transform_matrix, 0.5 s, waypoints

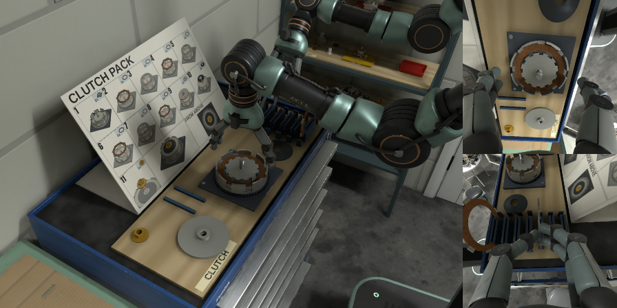R 587 -89 105, 9 70 -71, 99 -12 0, 0, tips 0 -7 144, 12 6 146, -12 6 146. L 569 191 98, 0 -5 -100, -99 11 -1, 124, tips 0 71 146, 12 -70 147, -12 -70 147. Base. Camera 302 886 757, 29 -69 -67, -92 -40 1
right matrix: 0.085 0.993 0.087 0.587 0.702 -0.121 0.702 -0.089 0.707 0.001 -0.707 0.105; gripper: 0.000; thumb: 0.000 -0.007 0.144; index: 0.012 0.006 0.146; middle: -0.012 0.006 0.146
left matrix: -0.108 -0.994 0.002 0.569 -0.993 0.108 -0.053 0.191 0.052 -0.008 -0.999 0.098; gripper: 0.124; thumb: 0.000 0.071 0.146; index: 0.012 -0.070 0.147; middle: -0.012 -0.070 0.147
base: 0.000 0.000 0.000

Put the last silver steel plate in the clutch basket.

right matrix: 0.071 0.993 0.099 0.591 0.566 -0.122 0.815 -0.058 0.821 -0.002 -0.571 0.153; thumb: 0.000 0.011 0.135; index: 0.012 -0.009 0.138; middle: -0.012 -0.008 0.139
left matrix: -0.133 -0.988 0.078 0.569 -0.971 0.113 -0.213 0.192 0.201 -0.104 -0.974 0.141; gripper: 0.118; thumb: 0.000 0.069 0.147; index: 0.012 -0.068 0.147; middle: -0.012 -0.067 0.147
